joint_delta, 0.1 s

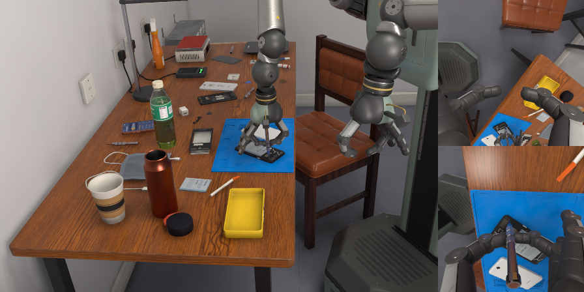R joints 121 13 -138 107 -44 18 -156, 501 -98 60, 0 0 -100, 91 -42 0, 5, tips 0 -13 129, 23 81 144, 0 10 131, -23 81 144. L joints 137 55 -123 125 -77 14 -25, 473 287 217, 18 1 -98, 98 -2 18, 26, tips 0 23 129, 23 -102 129, 0 -21 131, -23 -102 129. Torso joints 630. Base. Camera 1066 995 770, -30 -81 -49, -92 39 -8

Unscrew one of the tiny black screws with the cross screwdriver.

R501505509499488506506495t500520486i500501500m500466465r500500500 L500500500500500500500501t500501500i500500500m500500500 B500500500
